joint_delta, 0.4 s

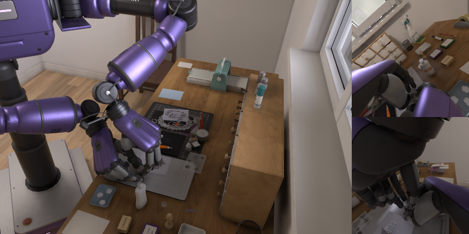R joints 71 -21 -113 75 -164 79 -12, 646 409 783, 36 64 -68, 85 -52 -3, 11, tips 26 55 218, 27 106 220, 12 79 109, -18 76 97, -39 74 88. L joints 97 52 -122 125 42 -84 122, 647 417 823, -2 2 -100, -78 -62 1, 17, tips 27 -57 218, 41 -103 220, 11 -98 219, -17 -71 106, -37 -71 96. Torso joints 482. Camera 1391 147 1684, -69 39 -61, 47 88 4

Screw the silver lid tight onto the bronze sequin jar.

R502500501501501501499489t503531490i505468488m500500500r500500500l501500500 L513546482524446578412504t500502500i500498500m500498500r500500502l500501502 T498
